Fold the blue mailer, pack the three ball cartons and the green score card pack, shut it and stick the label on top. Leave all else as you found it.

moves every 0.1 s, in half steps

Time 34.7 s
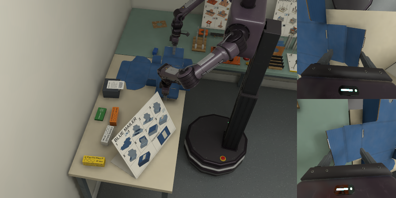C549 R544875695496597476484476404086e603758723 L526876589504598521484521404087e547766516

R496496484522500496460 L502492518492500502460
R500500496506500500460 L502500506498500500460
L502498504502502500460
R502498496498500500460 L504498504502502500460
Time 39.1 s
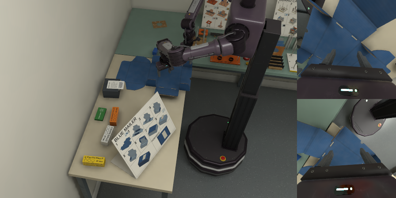C549 R562861657499600494559496419086e590750716 L522864623502599513409507459070e535760551

R524534408504430502500 L486556554504570510500e508514586
R508538416506430502500 L484564546504566510500e514518588
R500546424508430500500 L484574536502560508500
R498558438508440502500e456532408 L490568522502542506500
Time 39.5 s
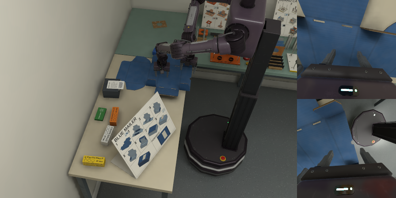C549 R565872636500600499595500468086e576757697 L518881635503599514401502513070e539764569

R498576454506458508500e484552434 L498548508502518504500
R500574472502476510500e506562464 L504532498
R502554490e514548488 L504522498
R500534500500498502500e516534500 L504516500
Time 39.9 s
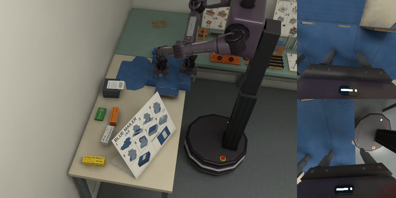C549 R565886631496600501598504483086e576768687 L518888635503599514401500517070e543770575

R500524502e514528502 L502516500
R502516502e510518502 L504516498
hold
hold
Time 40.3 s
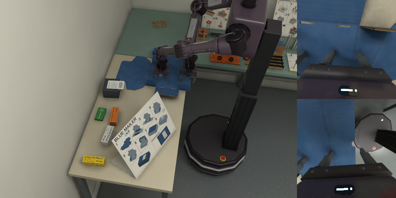C549 R565889631495600501599505484086e578772687 L518888635502599514401500517070e544770576

L504516498500500500500
hold
R488500504
R468500508
R464500510
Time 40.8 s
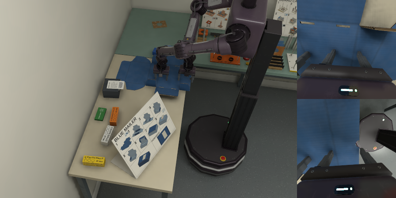C549 R561889632496600501599504484088e577771687 L518888635502599514401500517070e544771576

R478502506
R484498504500500498500
R486496504498500492500
R486490504498500490500
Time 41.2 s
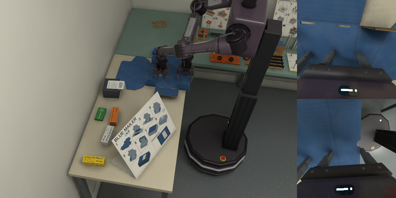C549 R560888632501600500599499484088e577771687 L518888635502599514401500517069e544771576

R484482504500500494500
R482472502500500502500
R480464502502502512500
R476458504502502520500 L510516496
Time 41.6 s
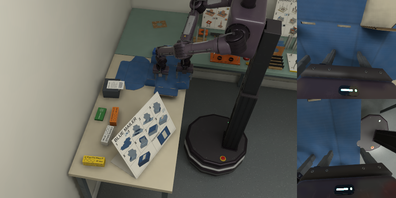C549 R559883633499600501599501484088e576768688 L517888636502599514401500517069e544771576

R474456504502500524500e496472518
R474464504504502522500e494474510
R476474502504502520500
R480482502502502516500
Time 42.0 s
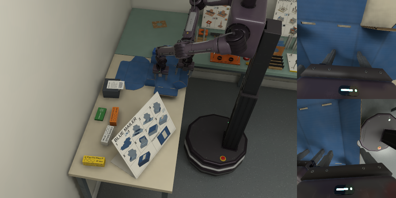C549 R556876633486599503598514485089e576764691 L517888636502599514401500517069e544771576

R482490502502502512500
R504496498502502512500
R542500492502502516500
R558520490502500516500
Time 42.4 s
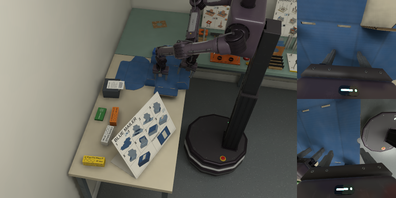C549 R561876632478597504596523484086e577765692 L517888636502599514401500517069e544770576

R538548494502500518500
R514550498502500514500
R504526500
R500506500500500502500
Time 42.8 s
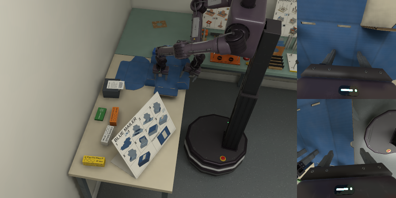C549 R564884632470595505594530485086e578771690 L517888636502599514401500517069e544770576

hold
R502498500
R490498502e504502508
R466498506500498500500e510506514
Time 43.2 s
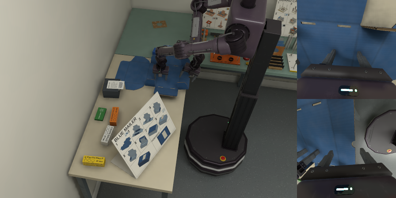C549 R562884632470595505594531485086e579771691 L517888636502599514401500517069e544770576

R458488508500498502500e508500516
R468466506500500506500
R460448508
R436444510500500500500
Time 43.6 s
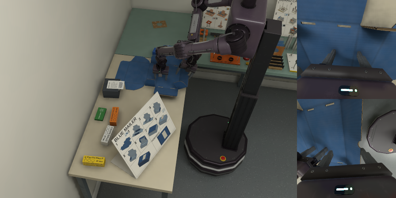C549 R555876633470595504594531486088e580769694 L517888636502599514401500517068e544771576

R442462510498500494460
R482494504490500486460
R512516498484498482460
R510518500484498482460
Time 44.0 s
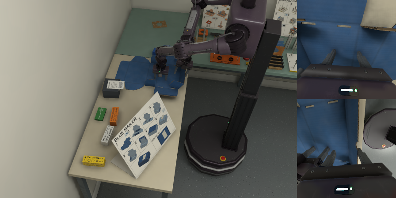C549 R552876634482598496597517485062e580766698 L517888636502599514401500517068e544770576

R500516502484498480460
R496516502486500474460e498500496
R494514502490500478460e494500490
Re496500494
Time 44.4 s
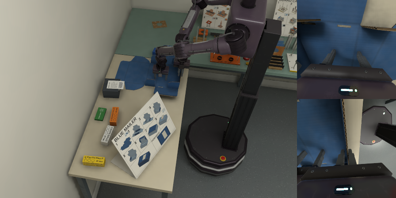C549 R552878634497599487599501485011e580766698 L517888636502599514401500517068e544770576

R498502500498500498500
hold
hold
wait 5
L502500494498500500527
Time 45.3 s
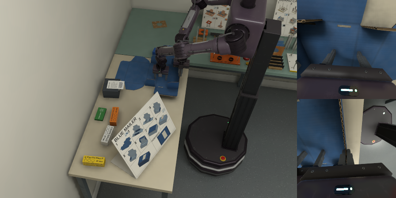C549 R552878634498599487599500485003e580766698 L517888636502599514401500517068e544770576

L488484494
L458468490496498502500
L436460482494496502500
L430468468492498502500
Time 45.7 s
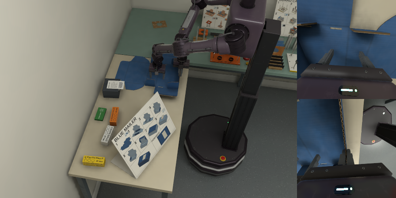C549 R552878634498599487599500485003e580766698 L509883634502599511401500515089e543768578

L436478452492500502500
L456486438490500502500
L480492430488500502500
L496498442490500502500
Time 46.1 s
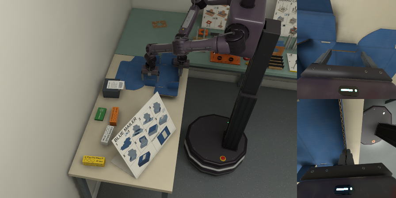C549 R552878634498599487599500485003e580766698 L498880621500600503401500516095e542766576

L500498460
L502498480498500500500
hold
hold
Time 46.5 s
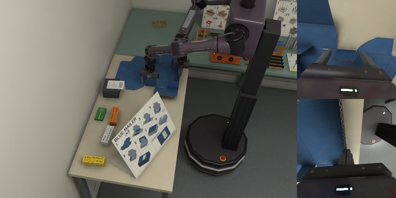C549 R552878634498599487599500485003e581766698 L497880616500600501401500515095e540765573

hold
hold
hold
L506498496
hold
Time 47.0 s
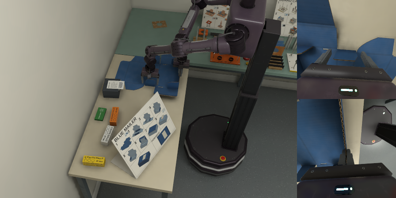C549 R552878634498599487599500485003e580766698 L498880616500600500401500515095e540765573

hold
hold
R504506500 L514496498500500500487
R504508500 L524494496
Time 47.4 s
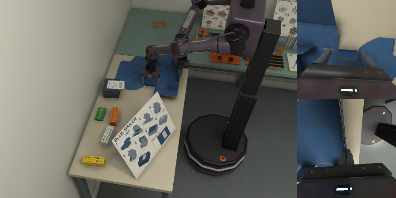C549 R552878634498599487599500485003e580766698 L500880616500600500401500515095e540764572

L526488492
L524482492
R502510500 L528478494e488478484
L536474494
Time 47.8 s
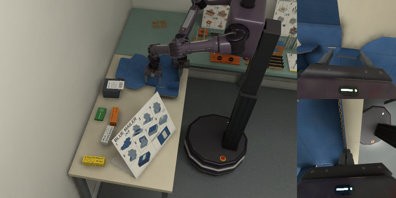C549 R552878634499599486599499486003e580766698 L503876615499600501401499515084e537760565

L542472492498500498500
L550476492
L556482494
L558486494
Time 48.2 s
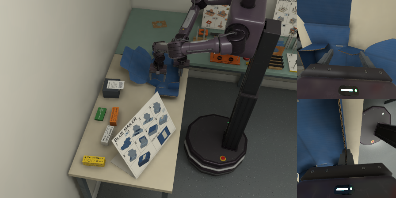C549 R552878634499599486599499486003e580766698 L512869614497600501401497515084e534755559

L558492492
L558500490
L556508490
L554514490
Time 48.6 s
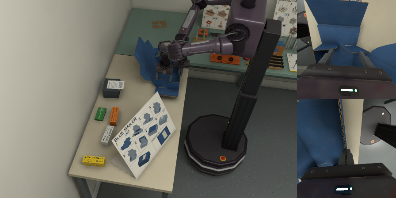C549 R552878634499599486599499486003e580766698 L522868613497600500401497515083e534754554

L550518492
L540520492500500494494
L522518498500500492500e502508510
L508514502498500490491
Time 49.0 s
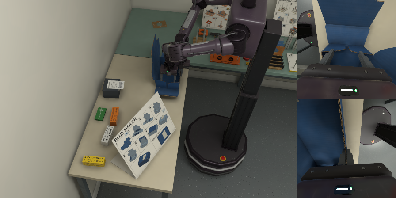C549 R552878634498599486599500486003e580766698 L529870612499600501401499515080e534755553

L500516504
L498518504
L498522502
R498508500500502500527 L496524500
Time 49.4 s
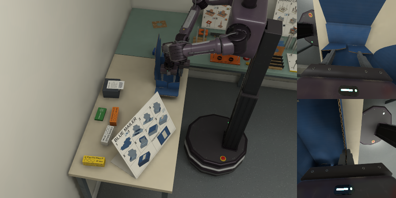C549 R552878634497599486599501486003e580766698 L529871614501600500401501515072e534756555

R496502502 L494524498
R498492506 L494522496
R500470512
R504444522
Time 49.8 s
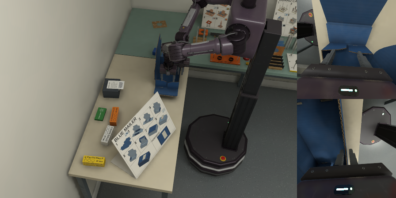C549 R552874636498599486599500485024e581765699 L529871614502600500401501515071e534756556

R502434552500510498500
R500438582500522496470e538452568
R496452596498542494500e550462568
R492466598496562490500e556474562
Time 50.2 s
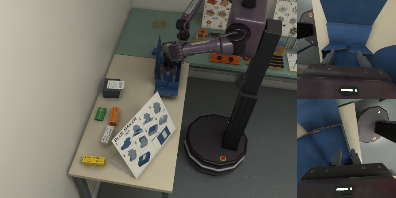C549 R552862654498599486592497462030e589755713 L529871614502600500401501515071e534756556

R488476596494570488500
R482480596494572488500
R482488598496574488500
R480492600496574488500
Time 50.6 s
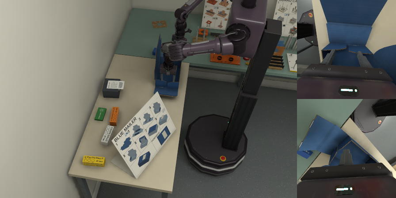C549 R548858676498598483556487418000e601753724 L529871614502600500401501515071e534756556

R474498608492572486500
R470504612486570486500
R472512612484568486500e510508504
R476522608484564486500e498512496
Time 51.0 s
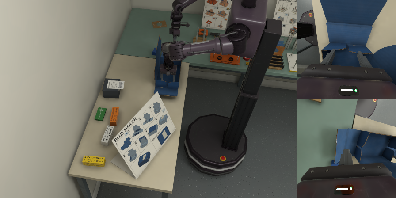C549 R543859699498597475511475404000e607754727 L529871614502600500401502515071e534756556

R488544592482546490500e488526486
R498566572484526496500
R502586540488512500500
R500594508494504502500
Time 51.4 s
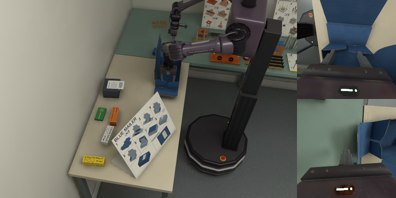C549 R542876715495593463486463408000e603762721 L529871614502600500401502515071e534756556

R500576490
R498548484
R498522490
hold
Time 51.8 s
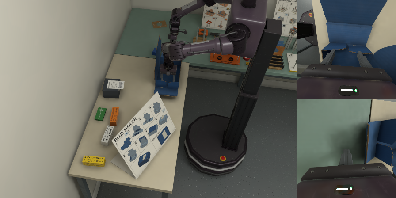C549 R542885713494593463486463408000e599771715 L529871614502600500401502515071e534756556

R498500498500500500500
hold
hold
R500498498
hold
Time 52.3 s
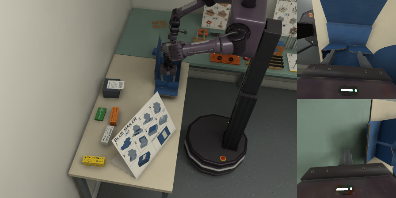C549 R542885713494593463486462408000e598771714 L529871614502600500401502515071e534756556

R496494488
R490484466500498500500
R486470452500496500500
R488454450
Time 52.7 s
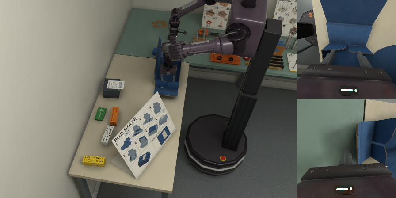C549 R540882707495593463488462408000e600769716 L529871614502600500401502515071e534756556

R492446450e514470526
R492444450e510468522
R490448448
R490452446
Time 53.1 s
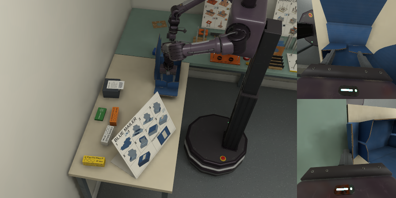C549 R538870696495593463488463408000e603762722 L529871614501600500401501515072e534756556

R490460444
R490468444
R486474444500500504500
R480482444502500514500
